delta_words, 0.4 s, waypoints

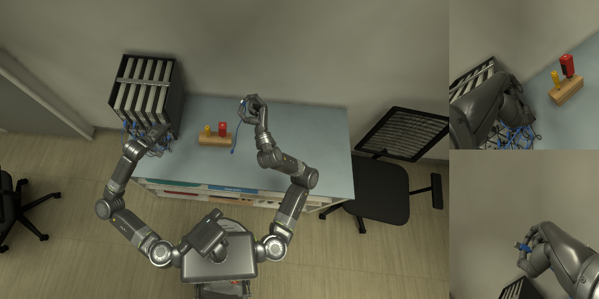R 63 735 461, -81 -6 59, 57 -36 74, 3, tips 18 33 106, 19 58 108, 6 45 63, -10 43 56, -22 42 51. L -260 1073 474, 30 93 20, -31 29 -91, 18, tips 17 -24 106, 17 -70 108, 7 -44 74, -10 -40 66, -21 -39 59. Base. Camera 1354, 1 93 36, 100 -1 0

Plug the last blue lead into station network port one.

R left 32 down 1 near 19 tipaway 0 close 3t500505498i501493496m500500500r500500500l500500500 L right 0 open 1t500500500i500500500m500500500r500500500l501500500 B500500500
